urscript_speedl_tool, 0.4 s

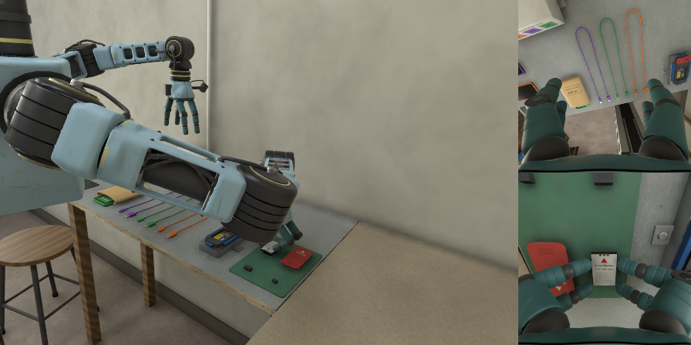R 59 460 727, 0 100 0, -82 0 57, 28, tips 19 -22 109, 19 22 109, -19 22 109, -19 -22 109. L -227 220 1006, 0 100 0, 63 0 -78, 112, tips 19 66 131, 19 -66 131, -19 -66 131, -19 66 131. Base. Camera 474, 2 34 94, 100 -6 0

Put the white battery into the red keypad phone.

speedl(in_tool([0.001, -0.001, 0.007, 0.00, 0.00, 0.00]), a=5) # right
rq_move(191) # right
set_thumb([0.000, 0.000, 0.000]) # right
set_index([0.000, 0.000, 0.000]) # right
set_middle([0.000, 0.000, 0.000]) # right
set_ring([0.000, 0.000, 0.000]) # right
speedl(in_tool([0.000, 0.000, 0.000, 0.00, 0.00, 0.00]), a=5) # left
rq_move(0) # left
set_thumb([0.000, 0.000, 0.000]) # left
set_index([0.000, 0.000, 0.000]) # left
set_middle([0.000, 0.000, 0.000]) # left
set_ring([0.000, 0.000, 0.000]) # left
set_base([0.000, 0.000, 0.000])
